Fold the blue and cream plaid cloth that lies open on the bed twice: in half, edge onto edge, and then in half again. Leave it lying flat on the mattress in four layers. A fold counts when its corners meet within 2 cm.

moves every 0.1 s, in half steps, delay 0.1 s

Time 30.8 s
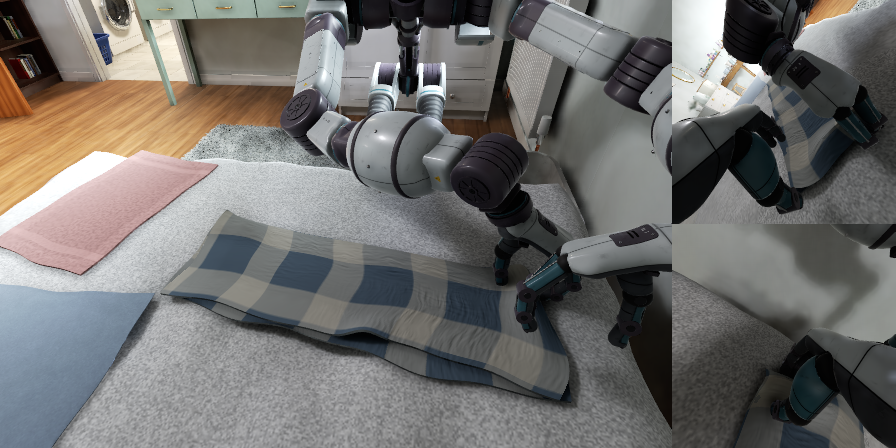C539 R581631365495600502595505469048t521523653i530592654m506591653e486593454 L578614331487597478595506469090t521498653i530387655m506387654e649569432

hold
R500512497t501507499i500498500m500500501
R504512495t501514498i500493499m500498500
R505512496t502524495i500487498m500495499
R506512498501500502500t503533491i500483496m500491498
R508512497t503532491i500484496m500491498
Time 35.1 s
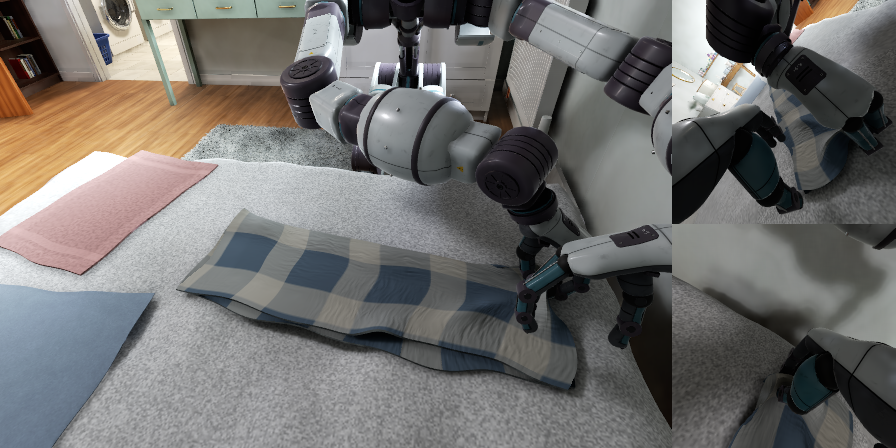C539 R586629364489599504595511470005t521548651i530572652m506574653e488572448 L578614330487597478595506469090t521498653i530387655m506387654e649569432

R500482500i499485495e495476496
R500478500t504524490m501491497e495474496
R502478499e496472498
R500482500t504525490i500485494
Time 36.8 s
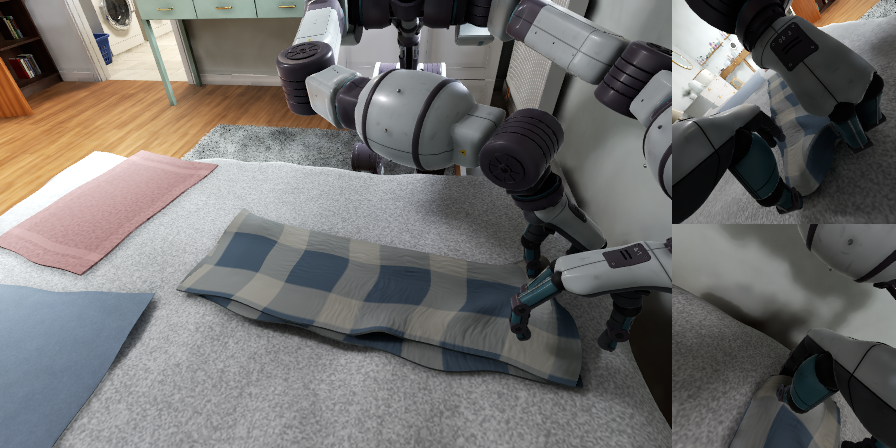C539 R586623364490599504595511470004t520547652i529571653m506572653e487565447 L577621332491599491597507475090t521498653i530387655m506387654e643570430

hold
hold
hold
L500502500
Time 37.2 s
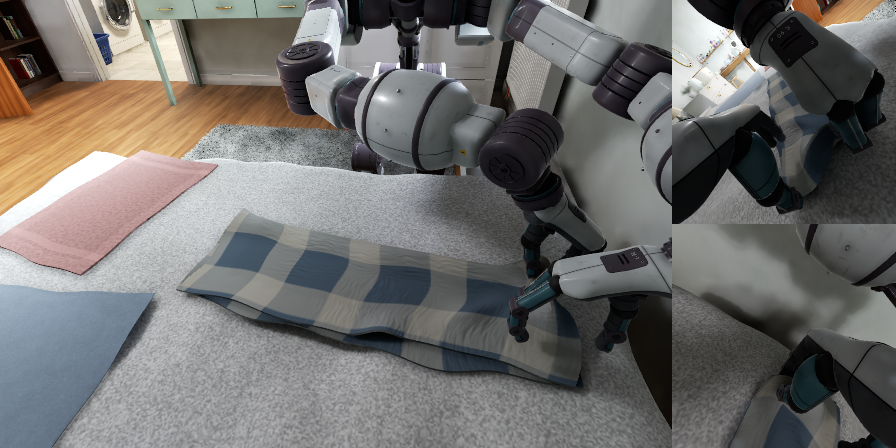C539 R585623364490599504595511470004t520547652i529571653m506572653e487565447 L578621332491599491597507475090t521498653i530387655m506387654e643571430

L502516499
L500534497
L499544498
L499544498
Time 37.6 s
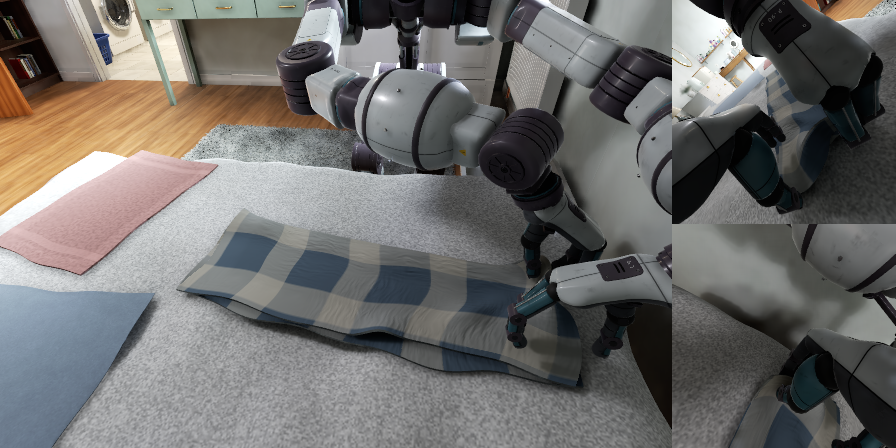C539 R586623364490599504595511470004t520547652i529571653m506572653e487566447 L578627332491599492597507475090t521498653i530387655m506387654e642573430

L499538498
L497532500
L499524498
L500520500500500497500
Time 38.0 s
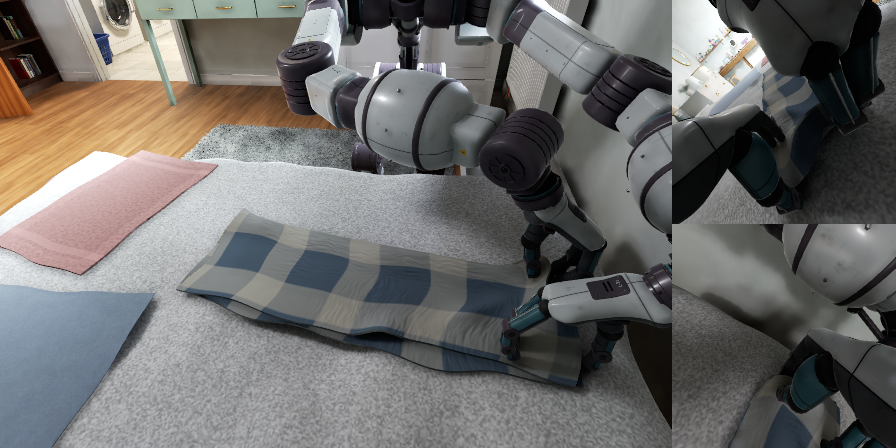C539 R585622364490599504595511470004t520547652i529571653m506572653e487565447 L577633332491599491597507475090t521498653i530387655m506387654e640576431

R502502499
hold
L502518499t501499500i500499500
hold
L502516499
hold
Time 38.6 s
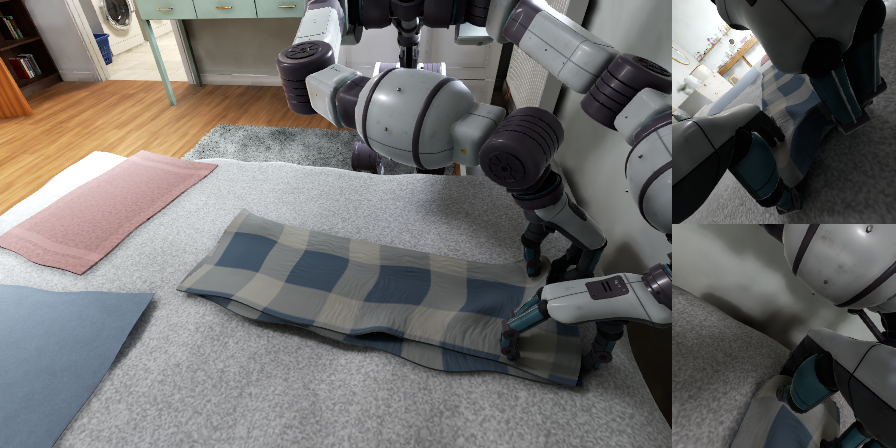C539 R586622364490599504595511470004t520547652i529571653m506572653e487566447 L577633332491599492597506475091t521498653i530387654m506387654e639576430

Lt501499500
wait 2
L500516500500498500500t501499501m501500501
L501516502501498502500
L504518502t501498500i500501500
L506518501501500502500t501494500i500504500m500502499
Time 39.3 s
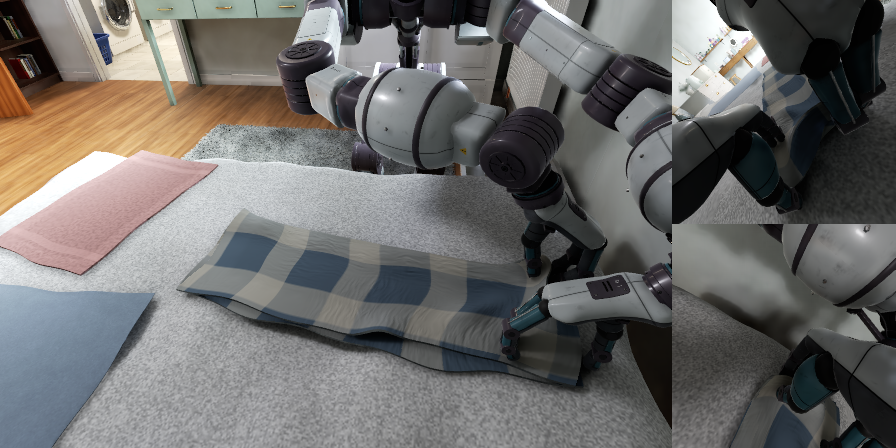C539 R586622364490599504595511470004t520547652i529571653m506572653e487566447 L577633332491599492597507475090t520497653i530387654m506386655e640576431

L507518500t502486500i500509500m500504499
L509518498t502475500i500516501m500508499
L509518498t503464497i500523499m500512499
L506518498502500503500t503467496i500522499m500512499
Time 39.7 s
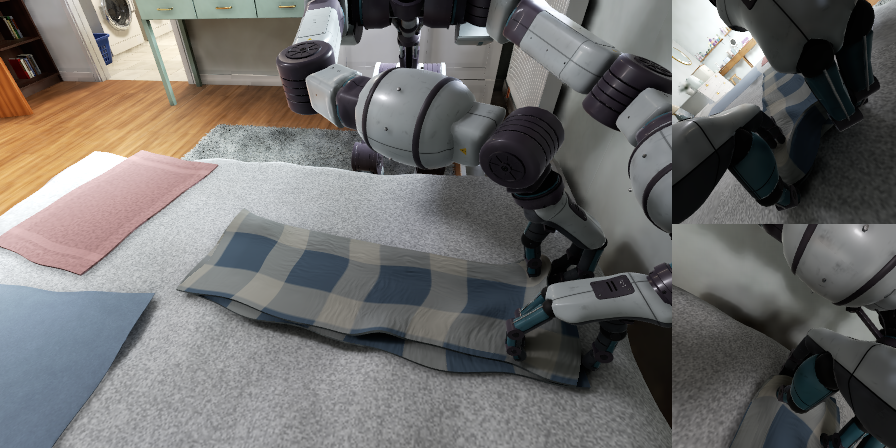C539 R586622364490599504595511470004t520547652i529571653m506572653e488566447 L579633332490599491597507475065t520480653i529396655m506394654e640576431

L507518500t503476495i500521497m500513499
L509518498501500502500t501489498i500516498m500512500
L513518498t499495499i500512499m500509500
R500502500500500500500 L512516496t498506502i501502501m500503501
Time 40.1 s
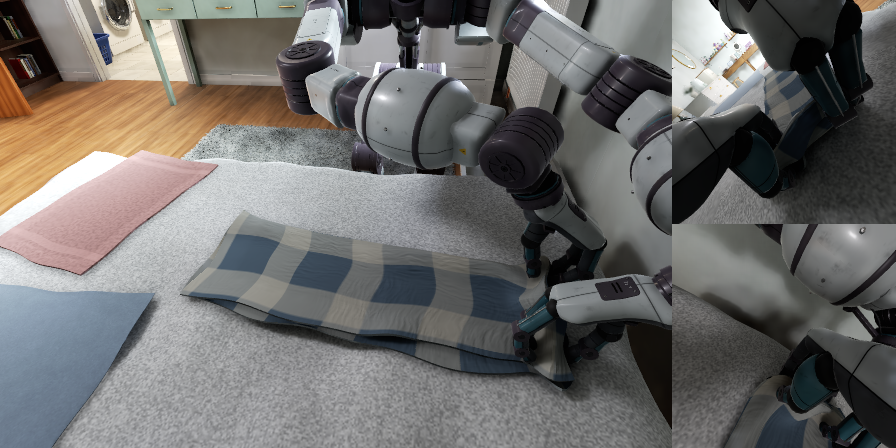C539 R586622364490599504595511470004t520547652i529571653m506572653e487565447 L579633332487599492596511475037t524464651i529409653m506404653e640577431

L512518496500500497500t498513502i501497501m500500501
L510518497t498517502i501494501m500498501
Rm500491497 L510518497502500499500t498513501i500497500m499502500
R502504499 L510520497t498512501m499503500
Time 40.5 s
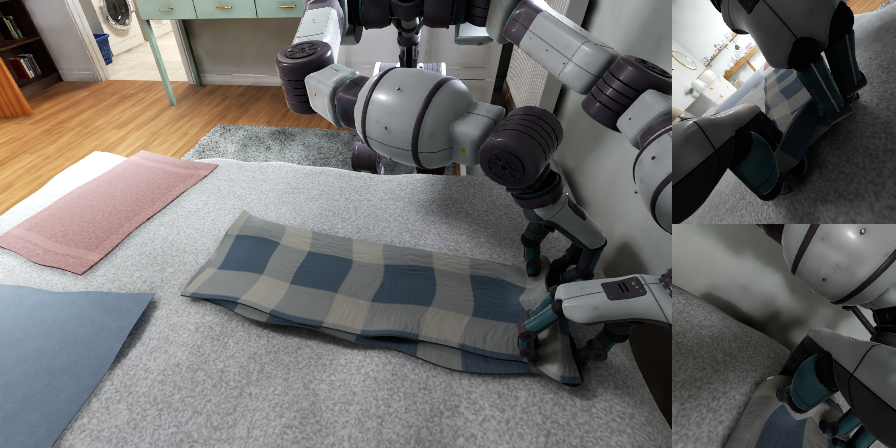C539 R586622364490599504595511470004t520547652i529571653m506572653e487566447 L581633332487599492596511475051t522474652i530404655m506402654e640577431

L509520496t499504501i500503500
L512520496500498500500t500502501i500501500m501500500
L510520497501498502500t500495500i500504500m500501500
Lt501490499i500508499m500504499
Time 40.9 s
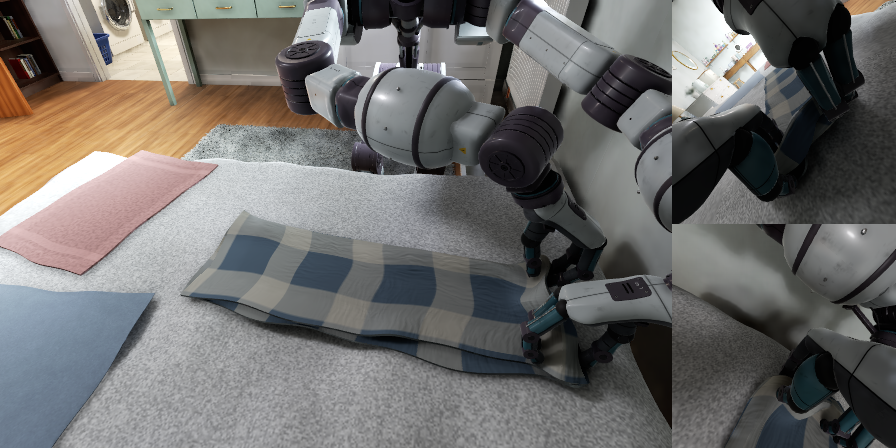C539 R586622364490599504595511470004t520547652i529571653m506571653e487566447 L582633331486599492596512475050t521473652i529403655m506401654e640577431

L506518498t501488498i500511499m500506499
hold
Lt501492499
Lt500497500i500505499m500504500
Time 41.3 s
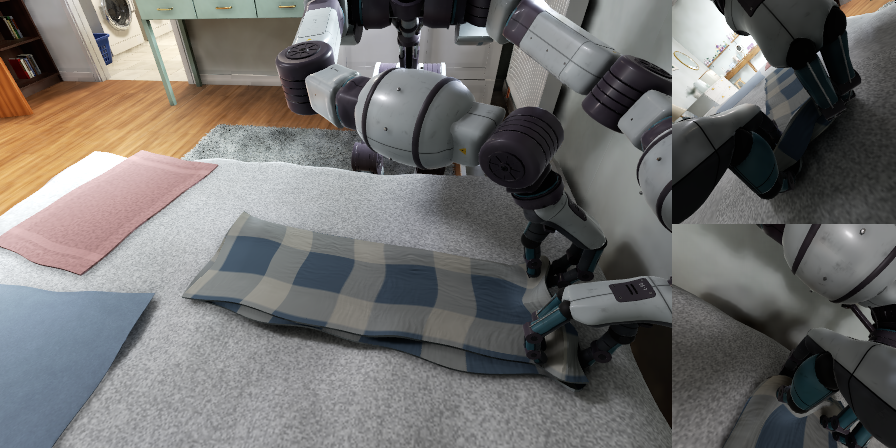C539 R586622364490599503595511470004t520547652i529571653m506571653e487566447 L582633331486599493596512476042t522468652i529408654m506404654e640577431

Lt500500501i500503499
Lt500501501i500503500
Lt500502500i500502500m500503500
Lt499503500i500501500m500502500
hold
L506518498502502499500
L509518496t500498500i500504500m500504500
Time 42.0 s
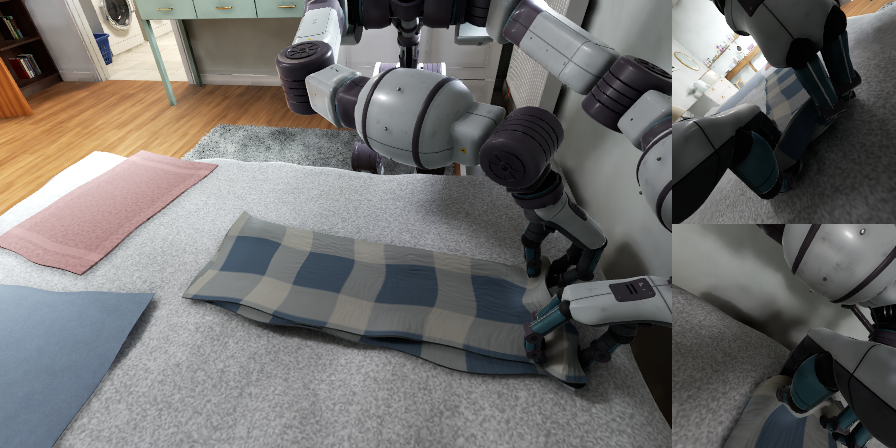C539 R586622364490599503595511470004t520547652i529571653m506571653e487566447 L582633331486599493596512475043t522469652i529407654m506404654e640577431

L510518497t500492499i500509499m500506500
L512518496501500502500t501482496i500516497m500510498
L513518498t502474492i500521495m500513497
L510518497501498502500t502476493i500519496m500512498
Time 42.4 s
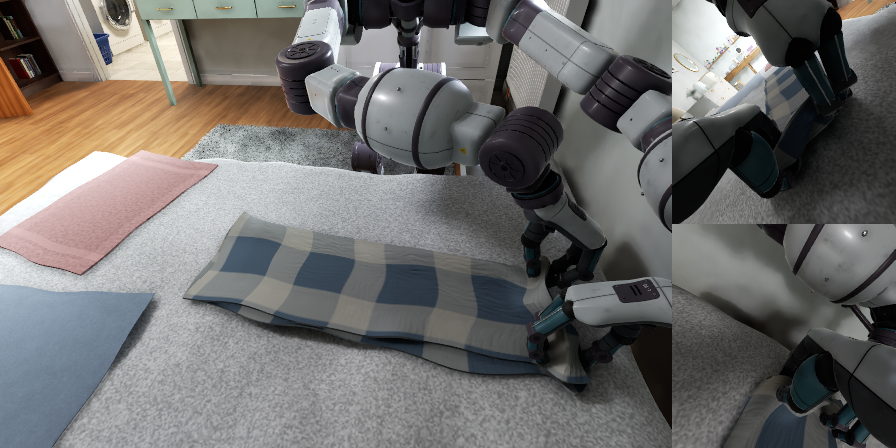C539 R586622364490599503595511470004t520547652i529571653m506571653e487566447 L584633331484598493596514474031t523461651i529413653m506408653e639577431

L509516496501500502500t500482494i500516497m500509499
L512516496501500502500i500514497m500507499
L512518496501498502500t501490497i500513497m500507500
L512518496501498502500t501489496i500513496m500508499
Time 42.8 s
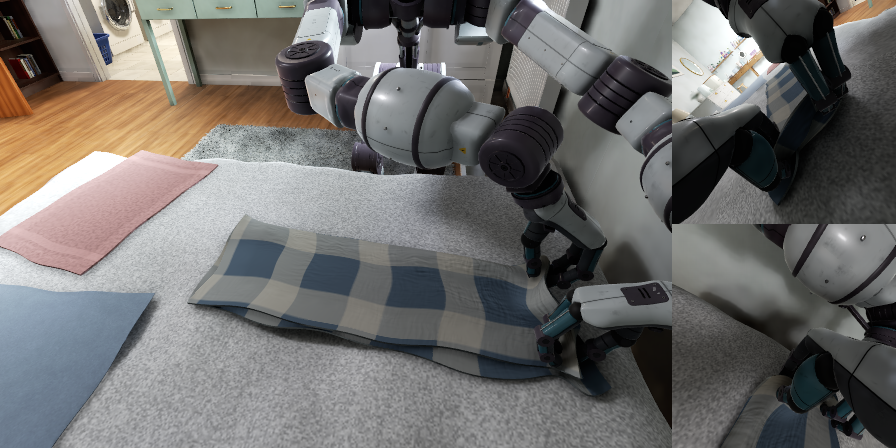C539 R586622364490599503595511470004t520547652i529571653m506571653e487566447 L585633330481598494595517475008t523447647i529421652m506416652e639577430

L512518496501500502500t501488496i500514496
L512520496502500503500t501487496i500515496m501508499
L514520495502500503500i500516496
L514520495502498503500t501487495i500517495m500509498
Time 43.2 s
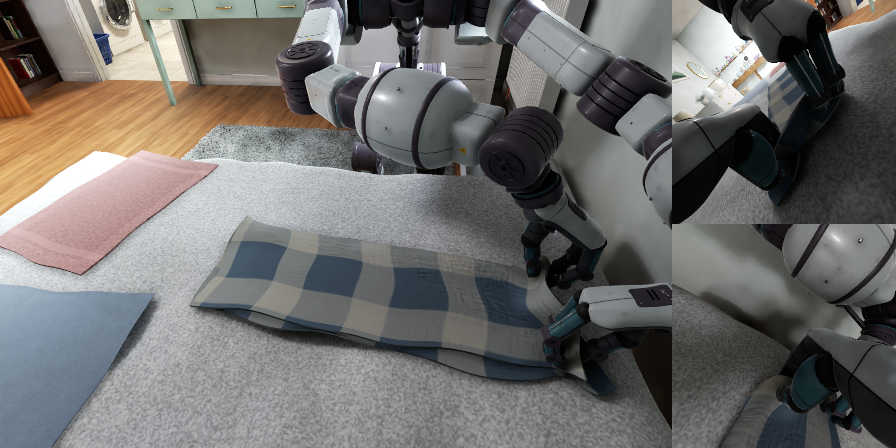C539 R586622364490599503595511470004t520547652i529571653m506571653e487566447 L586633330476597495594522475006t524446648i529421653m506417653e637578430

L514520495502498503500i500518495m500510498
Lt501486494
L509520496502500499500i500519494
hold
